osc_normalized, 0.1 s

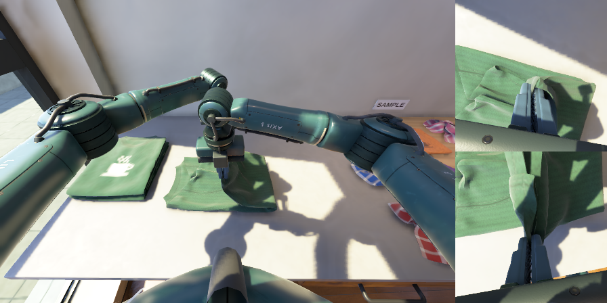R 438 12 970, 6 -5 -100, 1 -100 5, 4. L 634 26 971, 28 -6 -96, 1 -100 6, 4. Base. Head 0 41. Camera 113 0 1338, 75 0 -66, 0 -100 0

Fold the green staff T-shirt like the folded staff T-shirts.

[0.000, 0.000, 0.000, 0.000, 0.000, 0.000, 0.96, 0.000, 0.000, 0.000, 0.000, 0.000, 0.000, 0.96, -0.001, 0.065, 0.000, 0.000, 0.000]
